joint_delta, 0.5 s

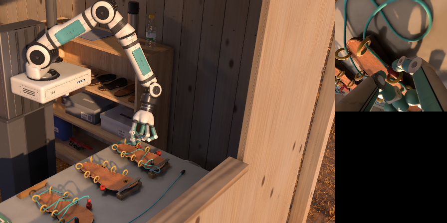R joints -27 47 106 -40 46 57, 521 106 46, 5 -50 -87, 100 6 2, 37, tips 0 25 107, 16 -5 147, 16 22 108, -16 21 108, -15 -5 147. Torso joints 766. Base. Camera 1417 -1241 975, -44 79 -43, 86 51 7

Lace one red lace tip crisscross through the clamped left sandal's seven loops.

R502542395587624481499t500500500i500500500m500499500r500500500l500500500 B500500500
